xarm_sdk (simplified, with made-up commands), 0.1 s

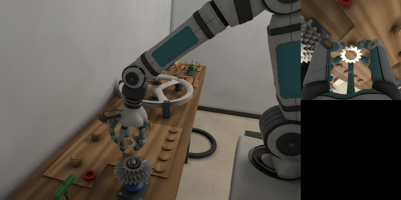R 514 59 86, 13 1 -99, 3 -100 -1, 59, tips 0 -37 146, 35 -11 146, 22 30 146, -22 30 146, -35 -11 146. Camera 200 604 553, 35 -83 -44, -91 -40 2
arm.set_servo_cartesian([514.4, 58.9, 86.5, -179.4, -7.5, 1.7])
arm.set_gripper_position(315)
arm.move_thumb(0.0, -37.0, 146.4)
arm.move_index(35.2, -11.5, 146.5)
arm.move_middle(22.1, 30.5, 146.3)
arm.move_ring(-21.9, 30.2, 146.4)
arm.move_little(-35.1, -11.3, 146.4)

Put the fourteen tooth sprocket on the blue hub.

arm.set_servo_cartesian([506.1, 69.9, 105.9, -182.2, -14.9, 16.9])
arm.set_gripper_position(305)
arm.move_thumb(0.0, -36.3, 146.2)
arm.move_index(34.0, -11.2, 146.2)
arm.move_middle(22.1, 30.0, 146.1)
arm.move_ring(-21.3, 29.3, 146.1)
arm.move_little(-34.1, -11.1, 146.1)
